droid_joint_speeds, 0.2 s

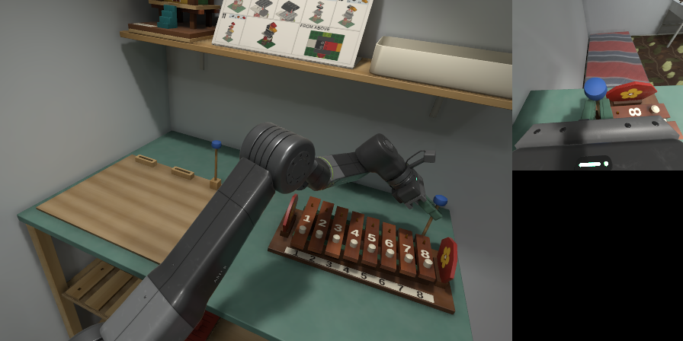R joints 22 58 45 -56 62 87, 697 -468 143, 4 -81 -58, -100 -5 0, 7. Torso joints 264. Base. Camera -81 -255 606, 80 30 -51, 40 -91 9

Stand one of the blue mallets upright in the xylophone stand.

[0.00, 0.02, 0.00, -0.01, -0.01, 0.02, 1.00, 0.000, 0.000, 0.000, 0.00]
